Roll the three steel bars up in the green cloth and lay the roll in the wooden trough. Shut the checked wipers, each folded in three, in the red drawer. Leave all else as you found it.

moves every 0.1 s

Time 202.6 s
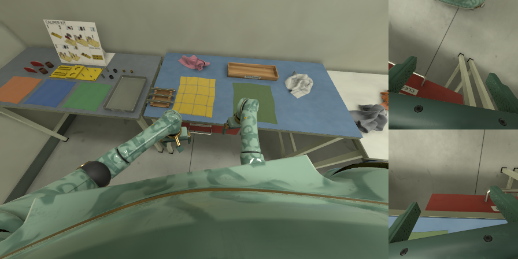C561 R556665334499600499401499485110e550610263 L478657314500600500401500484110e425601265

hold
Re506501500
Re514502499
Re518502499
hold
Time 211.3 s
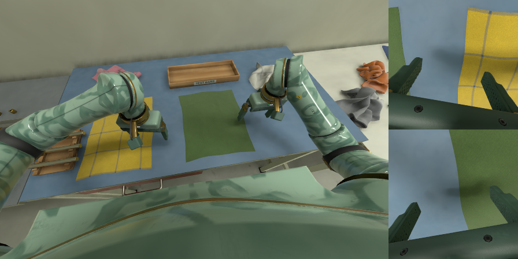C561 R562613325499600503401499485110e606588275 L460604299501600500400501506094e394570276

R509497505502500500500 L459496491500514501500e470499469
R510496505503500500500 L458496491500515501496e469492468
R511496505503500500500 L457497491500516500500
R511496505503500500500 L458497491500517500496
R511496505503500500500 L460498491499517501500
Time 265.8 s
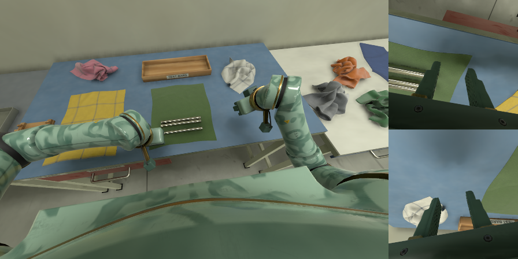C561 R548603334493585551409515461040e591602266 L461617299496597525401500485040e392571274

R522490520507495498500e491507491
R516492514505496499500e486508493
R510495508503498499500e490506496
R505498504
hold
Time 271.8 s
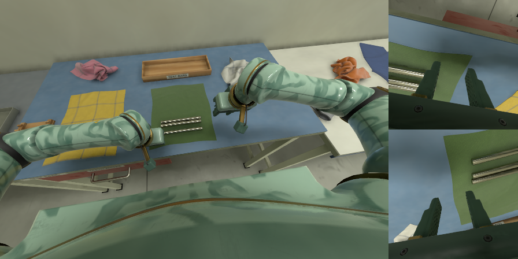C561 R525600321483594529403488482040e605563300 L461617299496597525401500484040e392571274

R519507486497502490500
R516505490498502492500
R511503493498501494500
R507501496
R503501497499500499500
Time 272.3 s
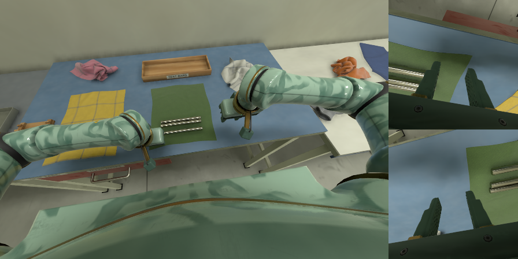C561 R533602316496597526401500484040e607559300 L461617299496597525401500484040e392571274

hold
hold
R499499500
hold
R496502498499500500500 L500501500
R492506495497500499500 L500502500498500499500
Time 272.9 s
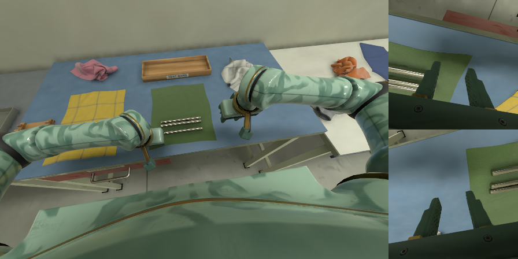C561 R532602316496597525401500484040e606559301 L461617299496597525401500484040e392571274

R487511492495500499500 L500503500496500499500
R484513490494500499500 L500504499495500499500
R482515489493500499500 L500505499495500499500
R482516489493500499500 L500506499494500499500
R482517489493500499500 L500506500493500499500
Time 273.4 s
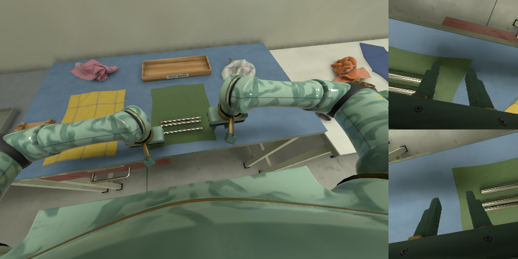C561 R524610311498599514401501484040e596564306 L461620299498599516401500485040e392571274

R484517489493500499500 L500506500493500499500
R487516491494500500500 L500506499494500499500
R490515494495500500500 L501505499494500499500
R493515496496500500500 L501504500495500499500
R496515497497500500500 L500504500495500499500
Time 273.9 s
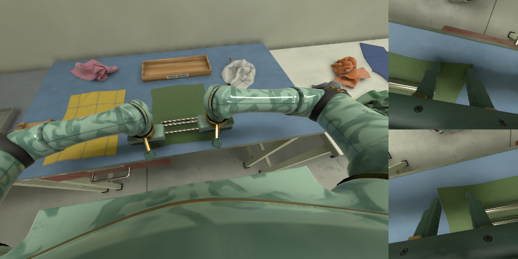C561 R517619307500600503401500484040e589570306 L461623299500600504401500485040e393572274

R498512498498500500500 L499504499
R499509498498500500500 L500502499498500500500
R499505499
hold
hold
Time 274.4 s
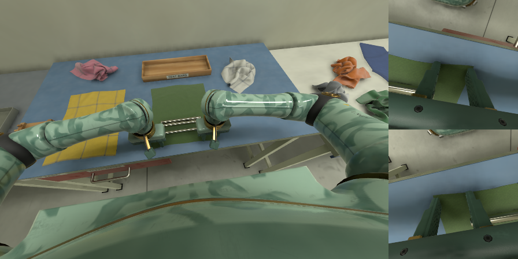C561 R516624306500600500401500485040e589572305 L461624299500600500401500485040e393572274

R500502500 L500502500
R500504501 L500504500
R500504501e499506497 L500504501
R500503501 L500503501
hold
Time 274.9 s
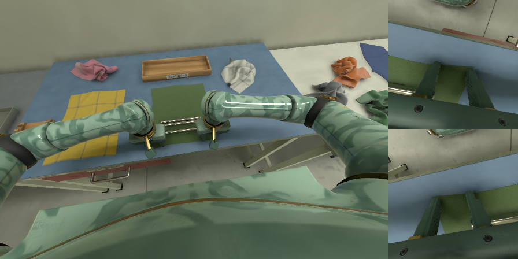C561 R516625307500600500401500485040e588574304 L461625299500600500401500485040e393572274

hold
hold
R500501500 L500503500
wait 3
R500501500
hold
hold
R499501500500500500495 L501503500500500500495
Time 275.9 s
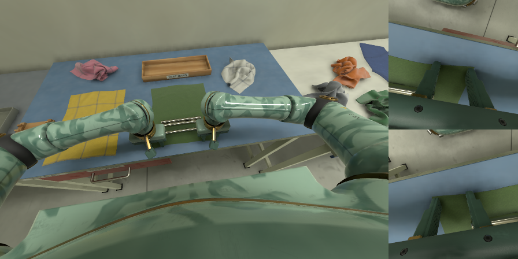C561 R516626307500600500401500485040e589574304 L461625299500600500401500485040e393572274

R498501499500500500490 L502503501500500500490
R498501499 L503503501
R498501500500500500495 L502503500500500500495
R497501500 L502503500
R497501499500500500495 L503503500499500500495
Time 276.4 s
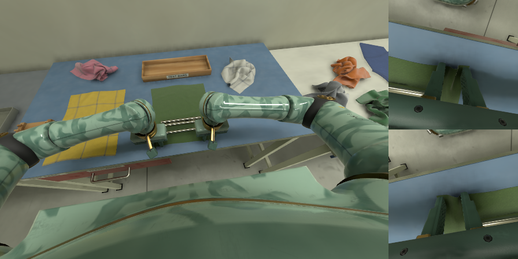C561 R515626307500600500401500484025e587574304 L462625300500600501401500485025e394573275

R497501499 L503502500
R498501500500500500495 L503502500500500500495
R498501500 L503502500
R497501499500500500495 L502502499500500500495
R497501499 L502502500
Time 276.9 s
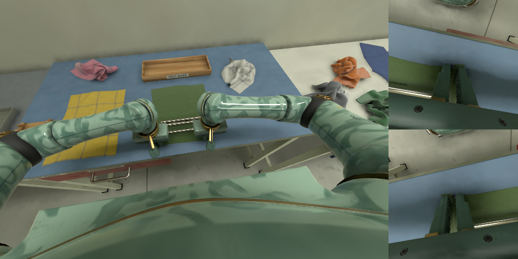C561 R514626306500600500401500484010e586574305 L464625300500600500401500485011e396573276

R498501500500500500497 L503502500500500500497
R498501500 L503502500
R497501499 L503502500
R497501499 L503502500
R498501500
